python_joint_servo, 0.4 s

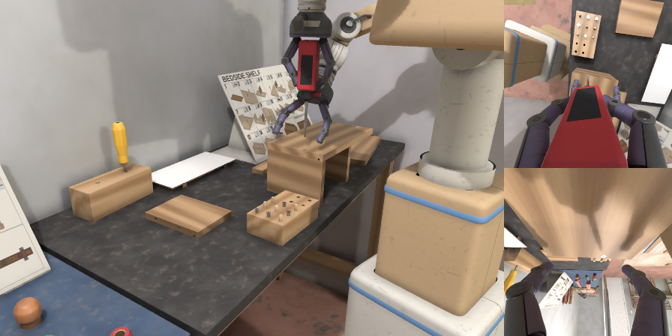R joints 63 9 -95 65 -43 12 -51, 366 39 167, -14 64 -75, -98 -21 -1, 107, tips 0 -63 146, 0 61 147. L joints 102 -3 -109 96 -70 10 33, 335 50 297, -1 1 -100, 91 41 0, 34, tips 0 26 144, 0 -25 145. Torso joints 682. Base. Camera -267 733 430, 71 -61 -36, -65 -76 0
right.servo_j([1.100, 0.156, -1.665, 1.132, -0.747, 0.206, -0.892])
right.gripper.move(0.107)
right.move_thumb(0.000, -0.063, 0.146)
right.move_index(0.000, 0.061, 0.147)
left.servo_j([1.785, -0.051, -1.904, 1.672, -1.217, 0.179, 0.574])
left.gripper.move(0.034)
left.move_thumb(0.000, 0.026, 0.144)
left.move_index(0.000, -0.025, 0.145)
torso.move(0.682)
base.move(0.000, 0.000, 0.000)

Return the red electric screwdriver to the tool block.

right.servo_j([1.125, 0.188, -1.646, 1.189, -0.774, 0.199, -0.868])
right.gripper.move(0.110)
right.move_index(0.000, 0.063, 0.147)
left.servo_j([1.794, -0.052, -1.897, 1.670, -1.223, 0.191, 0.572])
left.gripper.move(0.019)
left.move_thumb(0.000, -0.018, 0.118)
left.move_index(0.000, 0.034, 0.099)
